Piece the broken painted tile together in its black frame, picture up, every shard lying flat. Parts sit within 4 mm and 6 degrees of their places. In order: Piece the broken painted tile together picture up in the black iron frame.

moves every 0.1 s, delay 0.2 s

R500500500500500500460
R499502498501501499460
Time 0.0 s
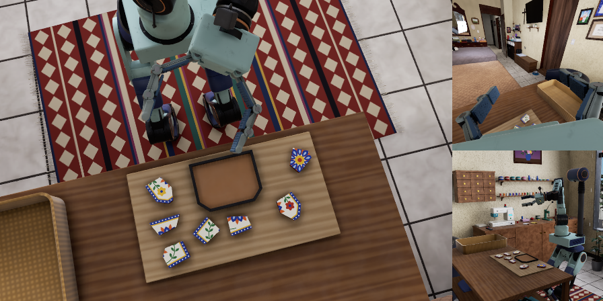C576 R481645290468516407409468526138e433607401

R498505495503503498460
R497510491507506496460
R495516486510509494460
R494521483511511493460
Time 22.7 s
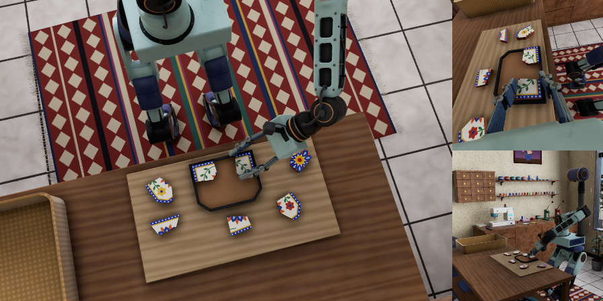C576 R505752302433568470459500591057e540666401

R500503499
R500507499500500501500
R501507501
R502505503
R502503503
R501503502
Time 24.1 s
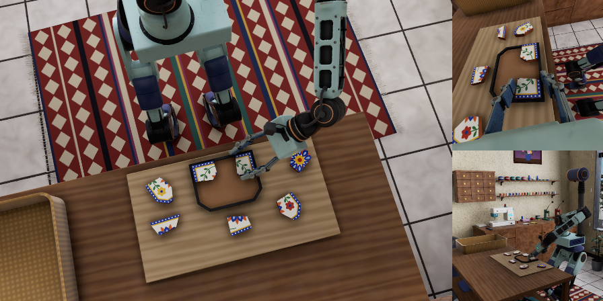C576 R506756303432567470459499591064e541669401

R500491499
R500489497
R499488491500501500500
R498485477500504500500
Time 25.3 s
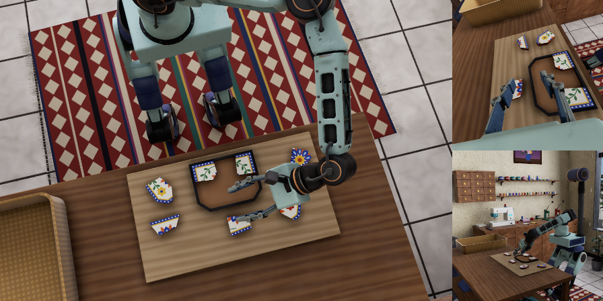C576 R503748269428567481475500597064e536677362

R500511491e497509490
R501506497e500504498
Re501501501
R500500500500500500500
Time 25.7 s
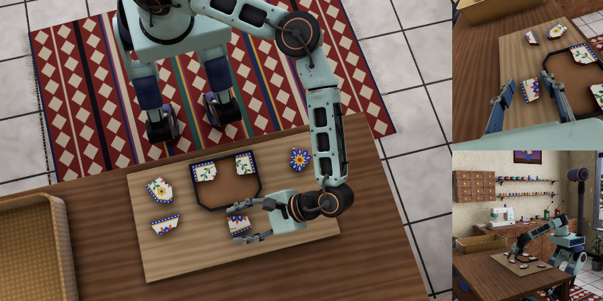C576 R502754261428567483478500597064e533682355

hold
hold
R500505501
R500510501499500500500
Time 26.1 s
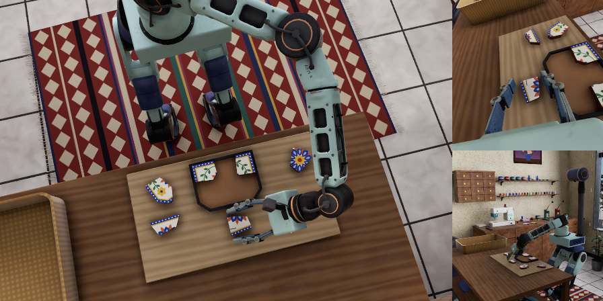C576 R502754261428567483478500597064e533682355

R500510501
R500505501
R500502500
hold
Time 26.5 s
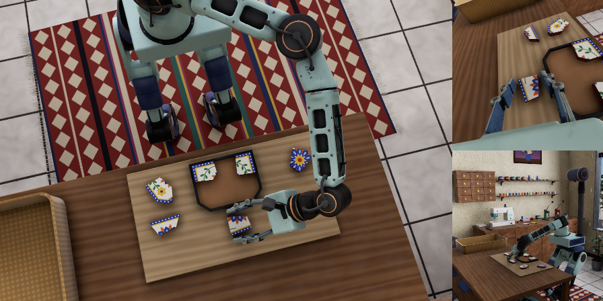C576 R502757261428567483478501597064e534684355

R500500500500500500469
hold
hold
hold
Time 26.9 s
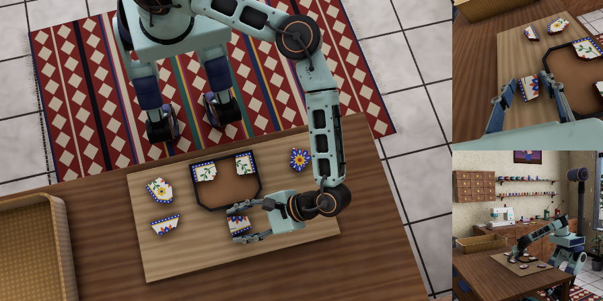C576 R502757261428567483478501597053e534684355

hold
hold
R500496500
R500490500
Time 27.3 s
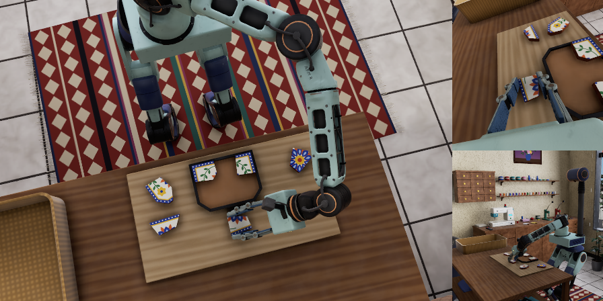C576 R502757261428567483478501597046e534684355

R500484500500498500500
R499480501500495500500
R500482502500491500500
R501490504500485500500e509482529
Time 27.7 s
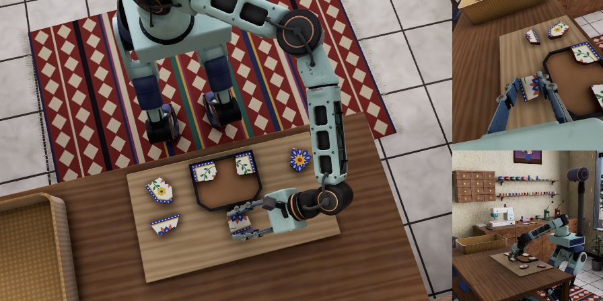C576 R502751261429567480474501597046e534679358

R500496505500482500500e510484534
R500498505500481500500
R500499504500481500500
R500499505500481501500
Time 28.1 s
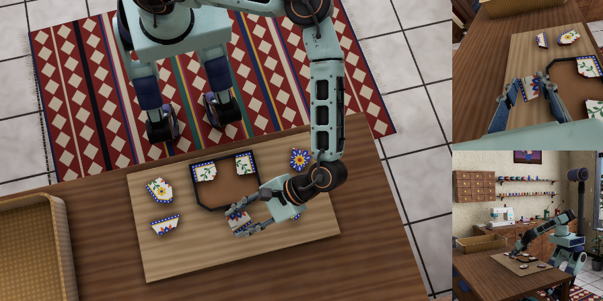C576 R502748263436568463451501587046e538671371

R501499506499481500500
R501499505500481500500
R500499505500482500500
R500499505500482500500
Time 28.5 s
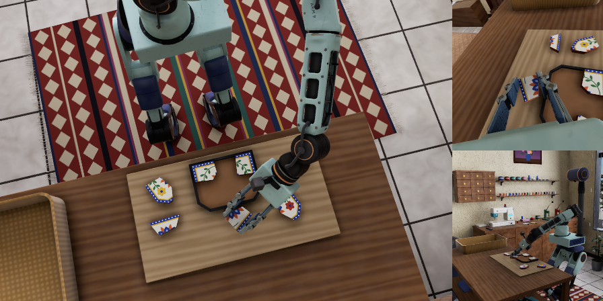C576 R503748265450568446427501568046e537661381

R500499506500481500500
R500499506500481500500
R500499505500482500500
R500499505500482500500
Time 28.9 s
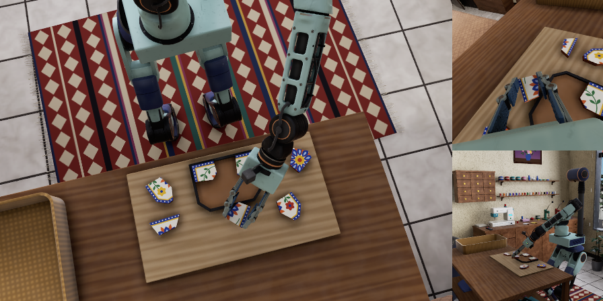C576 R502748268467568434411501545046e532650386

R499499506500481500500
R499499507501481500500
R499499507501481500500
R499500507500481499500e476477483
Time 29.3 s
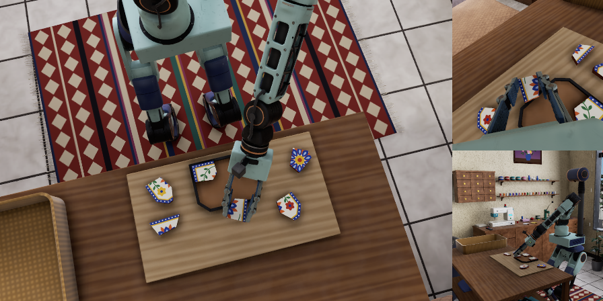C576 R502748271487568428402500517046e524639383

R499500508500481500500e476480482
R499499508500481500500e476483481
R499499508500481500500e477485480
R499500509500481500500
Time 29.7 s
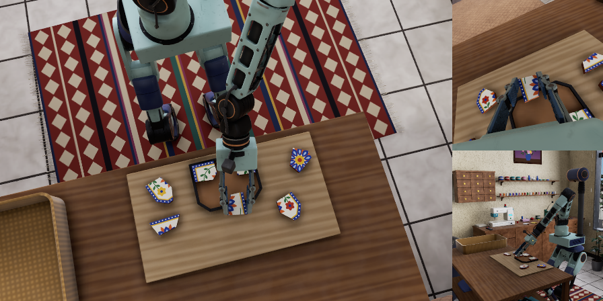C576 R502748274509568427401500488046e515631376

R499500509501481500500
R499500509501481500500
R498500510500481500500
R498500510500481499500
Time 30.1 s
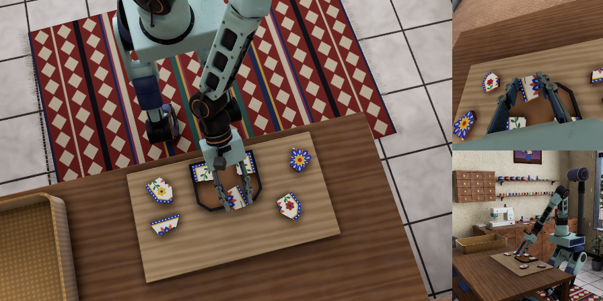C576 R501748278529568433408500460046e505627367

R497500511500481500500
R497501511500481500500
R498501511500481500500
R497501511500481500500
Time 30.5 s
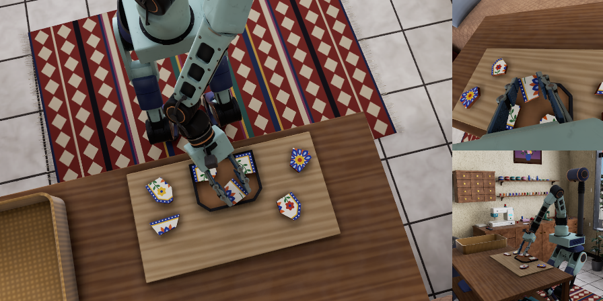C576 R500748284548568444424500435046e499627359

R497500511500481500500
R497500511500481500500
R496501512500481500500
R496501512500481500500
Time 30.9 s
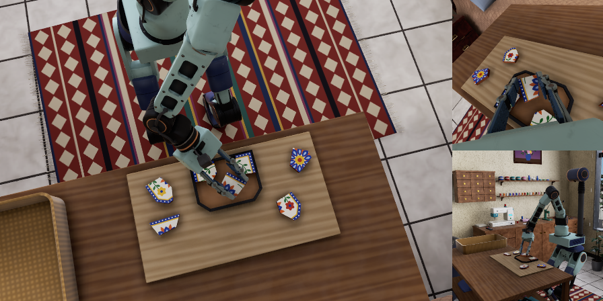C576 R499748289562568460446500416046e494629350

R497501512500481500500e496510485
R497501513500481500500e498511486
R497501513500481500500
R496501513500481500500
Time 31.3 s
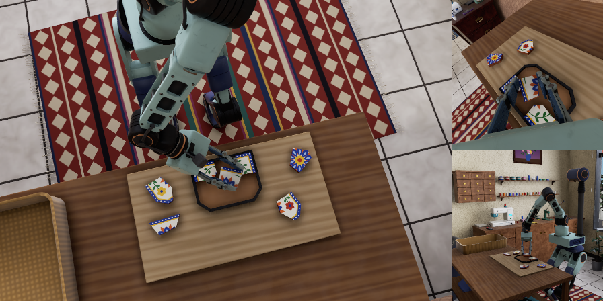C576 R498749295570568480473500404046e492633344

R496502513500482500500
R496503512500483500500
R497504509500486500500
R499505506500491500500
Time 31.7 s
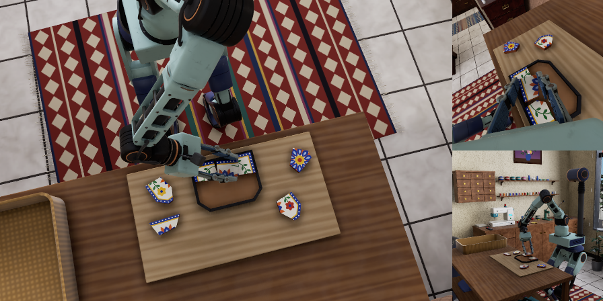C576 R496749300573568500500500400046e490637338

R500504503500496500500
hold
hold
hold
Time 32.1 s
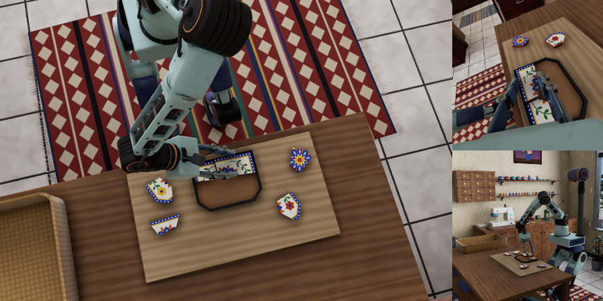C576 R495751302573568507509501400046e490639336

R500502499
R499505499500499500500
R499508500
R500509500
R500508501e504507496
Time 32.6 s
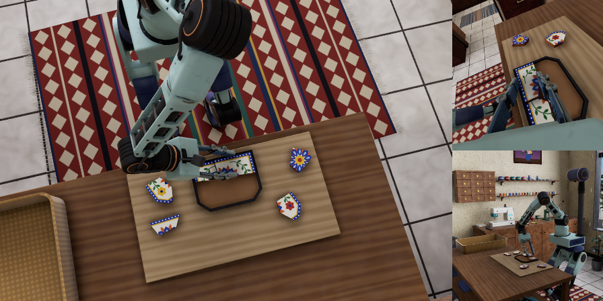C576 R495753302573568508510501400046e490641335

R499506502
R500504501
R500503500
hold
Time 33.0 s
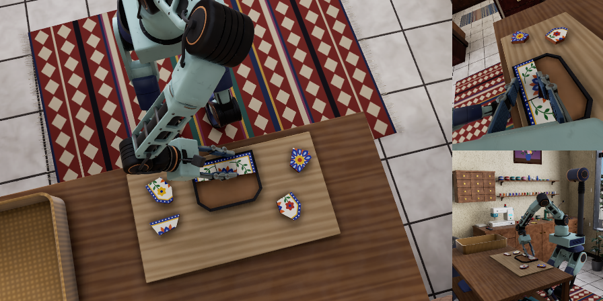C576 R495756302573568507510501400046e491643333

hold
R499501500500500501510
R499501500500500501507
R500500500500500500500
hold
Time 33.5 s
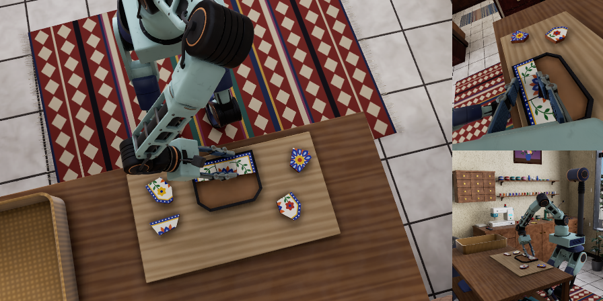C576 R495756302572569508510501400050e491643333

hold
R500496500
R500491500
R502489499500502500500
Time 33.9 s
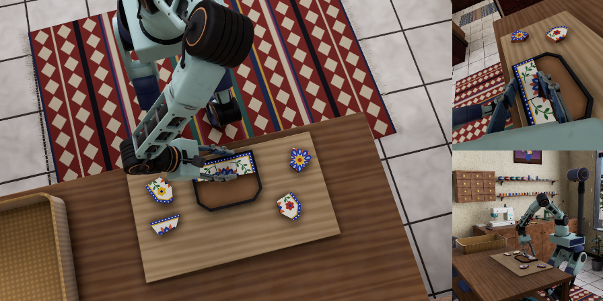C576 R495756302572568508510501400053e491643333

R506488497500505500522
R512487493500510500500
R518486488500514499500
R522489486500517499500e509486522
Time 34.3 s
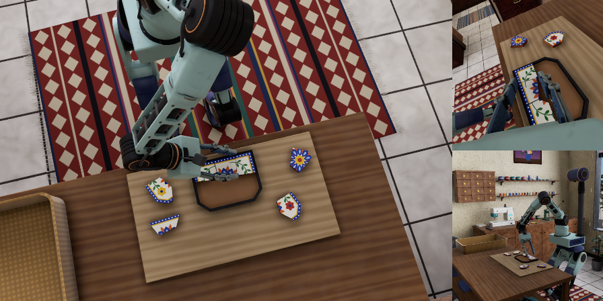C576 R498750301573569501501501400061e491637339

R524492486500519499500e512487523
R524494486500519499500
R523496485500519500500
R523498485499519500500
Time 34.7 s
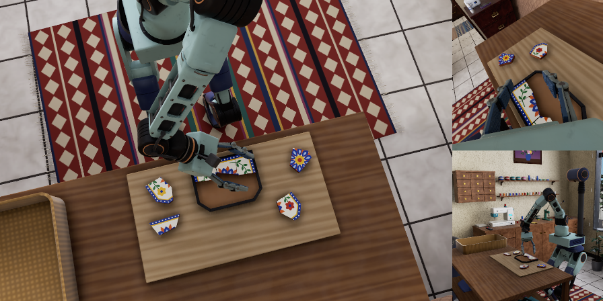C576 R508746294572567482474501403075e496631348

R524498485499520500500
R523500485499520500500
R523502486499519500500
R523503486499519500500
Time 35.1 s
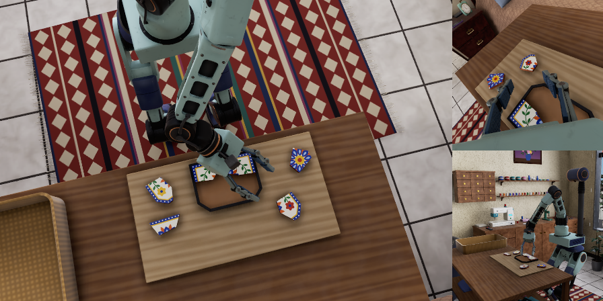C576 R519746287563567460446500416075e500627359

R523504485499519499500
R523506486499519500500e525510523
R522508486499519500500
R521510487499518500500
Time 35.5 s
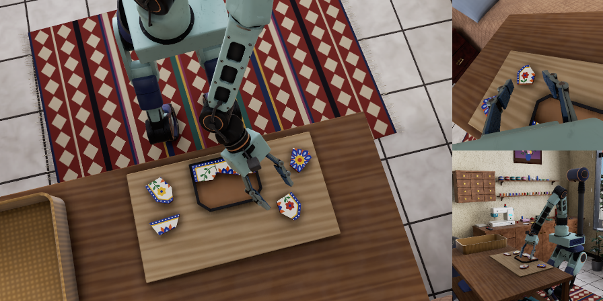C576 R529748281549566444425500434075e509629368

R518513489499515500500
R512513493500509500500
R505510497500504500500
R501505499
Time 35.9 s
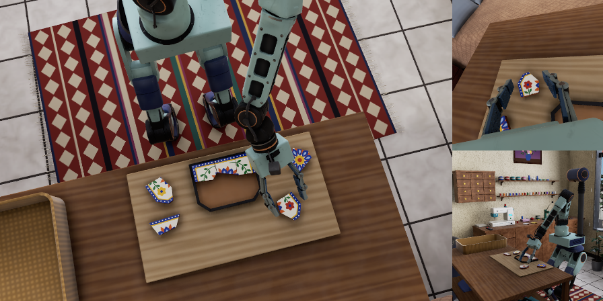C576 R536753276536566434412500452075e519636375

hold
hold
hold
R501506499
R501512499
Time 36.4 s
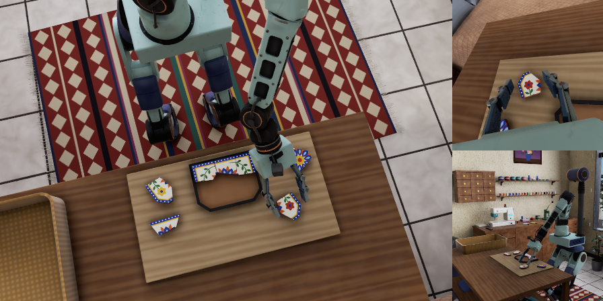C576 R537754276535566433412500453075e521638375

R501510499
R501505500
hold
hold
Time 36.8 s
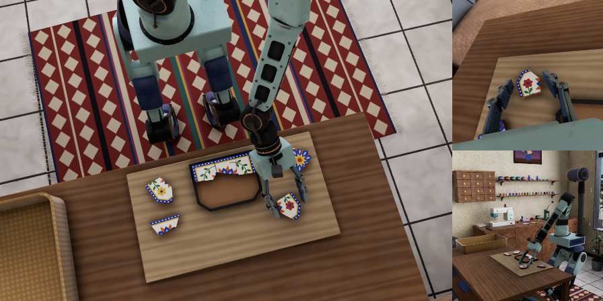C576 R537758275535566433412500453075e523641374

hold
R499500500500500500470
hold
hold
hold
